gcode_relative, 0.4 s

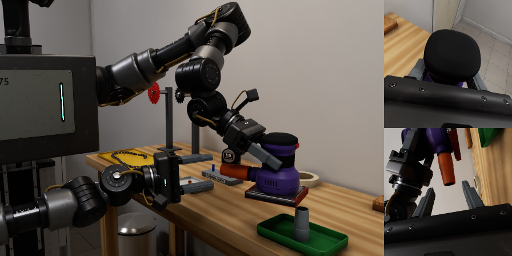R 464 300 960, 34 94 7, -5 9 -99, 56. L 603 390 1002, 81 33 -49, 37 -93 0, 65. Camera 1093 -221 1197, -79 60 -16, 60 80 0

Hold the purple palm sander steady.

T1 G91 G1 X-37.4 Y-60.8 Z6.4
T2 G91 G1 X-17.2 Y59.6 Z1.5 A0.2 B0.2 C2.3 S54.6
